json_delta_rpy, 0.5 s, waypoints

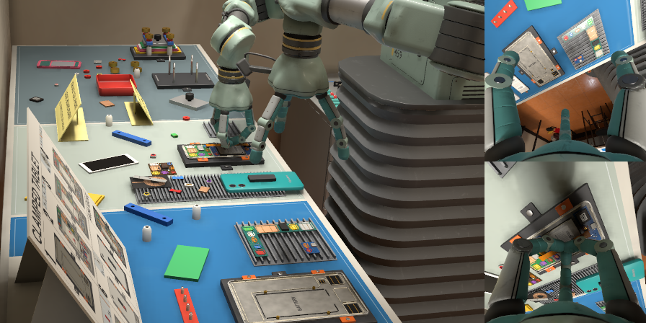R 402 -208 29, -2 0 -100, -47 88 1, 0, tips 0 -9 134, 4 2 133, -8 6 134. L 409 262 221, 0 0 -100, 0 -100 0, 142, tips 0 82 147, 71 -41 147, -71 -41 147. Base. Camera 786 1410 696, -23 -89 -39, -97 22 6

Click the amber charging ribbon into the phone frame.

{"right": {"position": {"x": -0.8, "y": 0.0, "z": -8.9}, "rotation": {"roll": 0.4, "pitch": -0.2, "yaw": -1.0}, "thumb": {"thumb_x": 0.0, "thumb_y": 6.2, "thumb_z": -4.1}, "index": {"index_x": -6.5, "index_y": -3.4, "index_z": -4.8}, "middle": {"middle_x": 7.5, "middle_y": -5.8, "middle_z": -6.1}}, "left": {"position": {"x": 0.0, "y": -0.1, "z": 0.0}, "rotation": {"roll": -0.1, "pitch": 0.0, "yaw": 0.0}}, "base": {"forward": -0.1, "left": 0.0, "turn_left": 0.0}}
